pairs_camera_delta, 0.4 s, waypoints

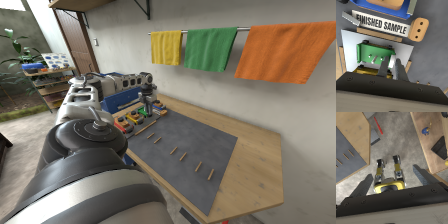R 255 145 47, 0 84 54, 56 44 -70, 110. L -120 -3 710, 0 85 53, 77 34 -53, 20. Base. Head 56 32. Camera 430, 0 -84 -54

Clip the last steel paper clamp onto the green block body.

R: position x=+0 y=+0 z=+0 | L: position x=+0 y=-10 z=-6 rotation rx=+0.0 ry=+0.0 rz=+0.0 grip=+6
